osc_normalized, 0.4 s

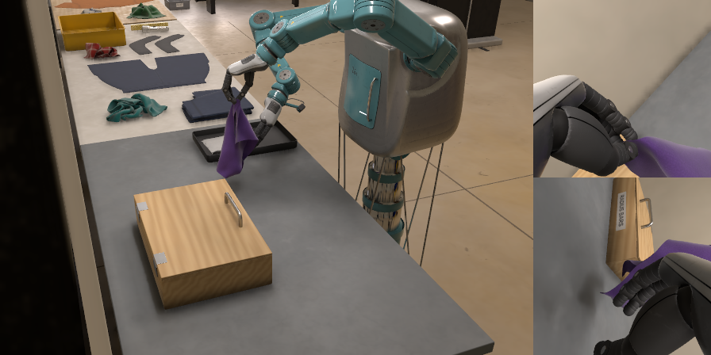R 460 -64 955, 51 -14 -85, 48 87 15, 43, tips 15 18 125, 21 76 126, 4 76 126. L 556 51 1152, 17 -3 -98, -97 17 -17, 0, tips 15 -42 122, 21 -55 124, 4 -54 124. Base. Camera 1010 1498 1736, -31 -82 -48, -94 35 0

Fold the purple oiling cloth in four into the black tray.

[0.017, 0.206, -0.053, -0.182, -0.189, 0.214, 0.11, 0.000, 0.000, 0.000, 0.000, 0.000, 0.000, 0.000, 0.000, 0.000, 0.000, 0.000, 0.000, 0.000, 0.000, 0.000, 1.00, 0.000, 0.000, 0.000, 0.000, 0.000, 0.000, 0.000, 0.000, 0.000, 0.000, 0.000, 0.000]
